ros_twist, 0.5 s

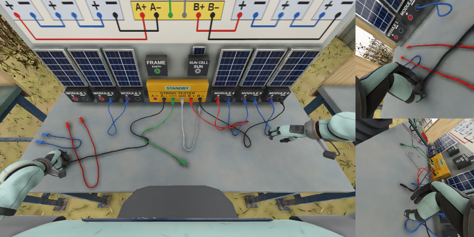R 348 -411 89, 13 -6 -99, 42 91 0, 26, tips 12 20 104, 18 58 105, 3 58 105. L 275 482 13, 0 10 -100, -96 -28 -3, 26, tips 12 -20 104, 18 -59 105, 3 -59 105. Base. Head 0 54. Camera 70 -1 631, 57 0 -82, 0 -100 0

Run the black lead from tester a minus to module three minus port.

right_twist: {linear: {x: 0.000, y: 0.001, z: 0.000}, angular: {x: 0.00, y: 0.00, z: 0.00}}
right_gripper: {position: 0.026}
right_thumb: {thumb_x: 0.000, thumb_y: 0.000, thumb_z: 0.000}
right_index: {index_x: 0.000, index_y: 0.000, index_z: 0.000}
right_middle: {middle_x: 0.000, middle_y: 0.000, middle_z: 0.000}
left_twist: {linear: {x: -0.001, y: -0.003, z: -0.001}, angular: {x: 0.00, y: 0.00, z: 0.00}}
left_gripper: {position: 0.020}
left_thumb: {thumb_x: 0.000, thumb_y: -0.007, thumb_z: -0.001}
left_index: {index_x: 0.000, index_y: 0.007, index_z: 0.000}
left_middle: {middle_x: 0.000, middle_y: 0.009, middle_z: -0.001}
cmd_vel: {linear: {x: 0.000, y: 0.000}, angular: {z: 0.000}}
head: {pan: 0.00, tilt: 0.00}
